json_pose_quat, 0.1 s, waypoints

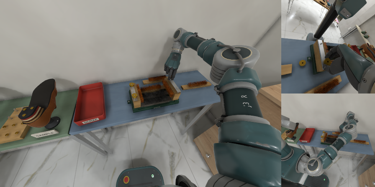R 585 -258 924, 0 1 -100, -86 51 0, 20, tips 16 29 124, 24 63 125, 6 65 125, -10 42 56, -22 41 51. Base. Camera 133 -12 1299, 66 -7 -75, -11 -99 0
{"arm": {"position": [0.585, -0.258, 0.924], "rotation": [0.002, -0.496, 0.868, 0.002], "gripper": 0.020, "thumb": [0.016, 0.029, 0.124], "index": [0.024, 0.063, 0.125], "middle": [0.006, 0.065, 0.125], "ring": [-0.010, 0.042, 0.056], "little": [-0.022, 0.041, 0.051]}, "base": [0.000, 0.000, 0.000]}

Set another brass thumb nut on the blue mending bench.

{"arm": {"position": [0.585, -0.257, 0.937], "rotation": [0.001, -0.500, 0.866, 0.002], "gripper": 0.006, "thumb": [0.016, 0.049, 0.118], "index": [0.022, 0.055, 0.122], "middle": [0.006, 0.054, 0.121], "little": [-0.021, 0.040, 0.053]}}
